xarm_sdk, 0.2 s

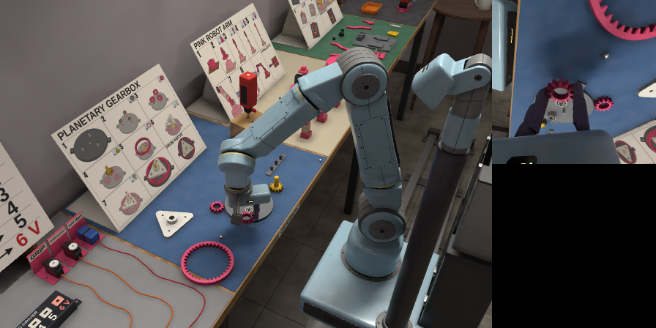R 374 195 42, 0 0 -100, 76 65 0, 39. Base. Camera -79 922 900, 40 -67 -62, -87 -50 -1
arm.set_servo_cartesian([373.6, 194.6, 41.6, 179.9, 0.1, 130.6])
arm.set_gripper_position(455)
base.move(0.0, 0.0, 0.0)

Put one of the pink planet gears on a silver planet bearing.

arm.set_servo_cartesian([374.3, 165.0, 50.3, 179.9, 0.1, 130.4])
arm.set_gripper_position(342)
base.move(0.0, -0.2, 0.0)
